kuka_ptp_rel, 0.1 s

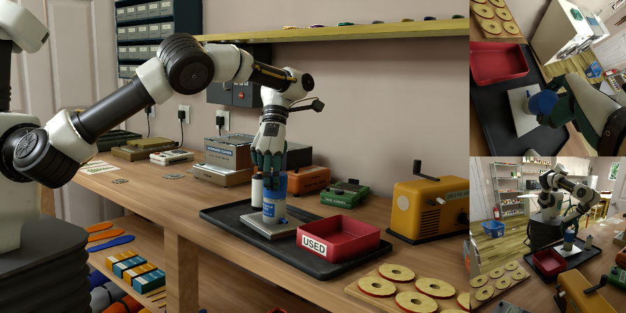R joints -31 143 61 -48 101 -36, 455 -475 1028, 9 4 -99, -94 -32 -10, 50, tips 16 13 124, 24 78 125, 6 78 125, -10 43 56, -22 42 51. Torso joints 233. Base. Camera -410 -965 1307, 80 56 -22, 58 -82 1

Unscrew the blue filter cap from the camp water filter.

PTP_REL {A1 3.45, A2 -0.55, A3 4.97, A4 -4.82, A5 -4.98, A6 -8.09}
GRIP(35.4)
SET_thumb({thumb_x 0.1, thumb_y -2.0, thumb_z 1.0})
SET_index({index_x 0.0, index_y 1.1, index_z 1.0})
